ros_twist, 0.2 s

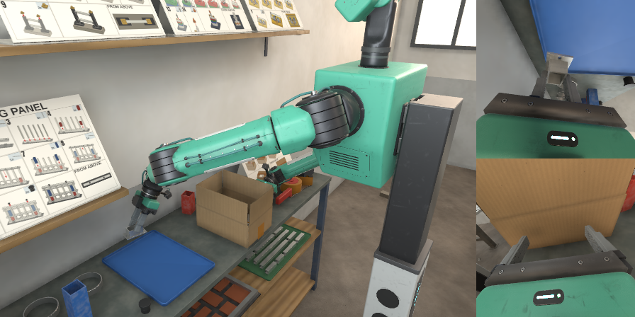R 521 -96 866, -3 98 -22, 100 3 0, 110. L 696 394 906, 10 53 -84, -98 19 0, 31. Base. Camera -259 976 1619, 58 -72 -39, -78 -63 1

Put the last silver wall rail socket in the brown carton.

right_twist: {linear: {x: 0.002, y: 0.000, z: -0.001}, angular: {x: 0.00, y: 0.00, z: 0.00}}
right_gripper: {position: 0.110}
left_twist: {linear: {x: 0.001, y: -0.002, z: 0.000}, angular: {x: 0.00, y: 0.00, z: 0.00}}
left_gripper: {position: 0.025}
cmd_vel: {linear: {x: 0.000, y: 0.000}, angular: {z: 0.00}}
